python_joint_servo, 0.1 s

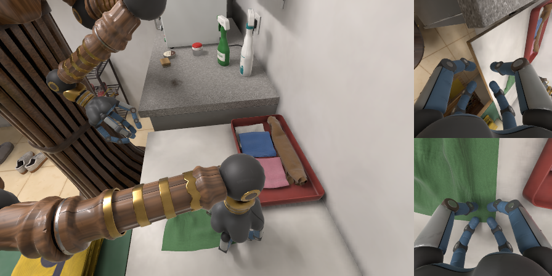R joints 37 80 -89 73 81 -88 45, 817 -260 839, 0 0 -100, 99 -14 0, 36, tips 0 -29 179, 27 0 179, 0 27 179, -27 0 179. L joints -20 106 -122 145 65 -101 36, 344 -51 885, 67 6 -74, 46 75 48, 53, tips 0 36 179, 36 0 179, 0 -37 179, -36 0 179. Torso joints 241. Base. Camera 834 -444 1419, -26 62 -74, 94 33 -5
right.servo_j([0.643, 1.403, -1.556, 1.279, 1.405, -1.534, 0.781])
right.gripper.move(0.036)
right.move_thumb(0.000, -0.029, 0.179)
right.move_index(0.027, 0.000, 0.179)
right.move_middle(0.000, 0.027, 0.179)
right.move_ring(-0.027, 0.000, 0.179)
left.servo_j([-0.348, 1.843, -2.131, 2.534, 1.139, -1.766, 0.636])
left.gripper.move(0.053)
left.move_thumb(0.000, 0.036, 0.179)
left.move_index(0.036, 0.000, 0.179)
left.move_middle(0.000, -0.037, 0.179)
left.move_ring(-0.036, 0.000, 0.179)
torso.move(0.241)
base.move(0.000, 0.000, 0.000)

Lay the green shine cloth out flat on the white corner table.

right.servo_j([0.624, 1.398, -1.552, 1.218, 1.399, -1.528, 0.776])
right.gripper.move(0.040)
right.move_thumb(0.000, -0.028, 0.179)
right.move_index(0.031, 0.001, 0.180)
right.move_middle(-0.001, 0.032, 0.180)
right.move_ring(-0.031, 0.001, 0.180)
left.servo_j([-0.346, 1.844, -2.129, 2.534, 1.140, -1.765, 0.633])
left.move_thumb(0.000, 0.036, 0.178)
left.move_index(0.037, 0.000, 0.179)
left.move_ring(-0.037, 0.000, 0.179)
